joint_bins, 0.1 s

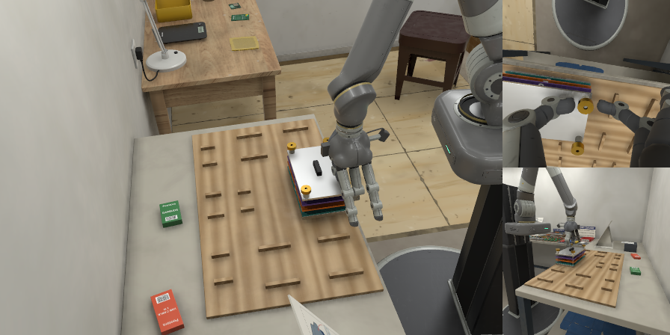R joints 10 18 28 138 -26 31 -81, 400 94 96, 0 0 -100, -26 97 0, 35, tips 0 -30 158, 30 124 157, 0 28 160, -30 125 157. Torso joints 813. Base. Camera 560 1025 966, 6 -76 -65, -100 -2 -7

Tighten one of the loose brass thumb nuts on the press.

128 128 128 128 128 128 128 59 128 128 128 128 128 128 128 128 128 128 128 128 128 128 128 128
